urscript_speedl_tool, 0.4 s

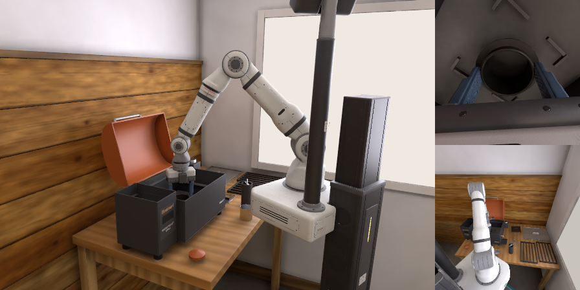R -141 517 1230, 0 100 1, 94 0 33, 72. Base. Camera 631, 0 23 97, 100 -2 0

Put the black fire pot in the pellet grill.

speedl(in_tool([0.000, 0.000, 0.012, 0.00, 0.00, 0.00]), a=5)
rq_move(112)
set_base([0.000, 0.000, 0.000])
